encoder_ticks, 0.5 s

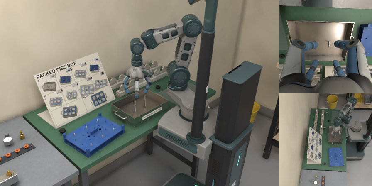R joints 21 -68 -18 136 0 63 5, 367 104 143, 0 0 -100, 74 67 0, 75, tips 0 -45 157, 50 0 158, 0 50 158, -49 0 158. Torso joints 582. Base. Camera -651 1220 1022, 57 -64 -51, -74 -67 0
2282,1276,1841,3591,2051,2761,2105,75,0,-45,157,50,0,158,0,50,158,-49,0,158,582,0,0,2048

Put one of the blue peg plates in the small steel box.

2274,1274,1843,3611,2045,2739,2140,49,0,-33,157,34,0,158,0,34,158,-34,0,158,582,0,0,2048
